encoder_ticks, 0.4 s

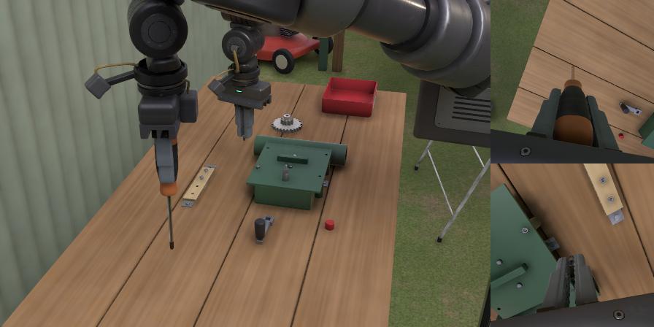R joints 97 10 -118 96 -63 4 -83, 508 -98 111, 0 0 -100, 98 -20 0, 8. L joints 131 52 -127 117 -76 19 -14, 451 390 293, 0 0 -100, 30 -95 0, 29. Torso joints 802. Base. Camera 98 1060 721, 29 -82 -49, -94 -33 -1
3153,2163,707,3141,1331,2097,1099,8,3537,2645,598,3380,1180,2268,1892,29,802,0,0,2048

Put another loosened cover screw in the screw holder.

3102,2014,739,2840,1283,2174,1415,0,3536,2645,597,3379,1180,2269,1890,0,802,0,0,2048
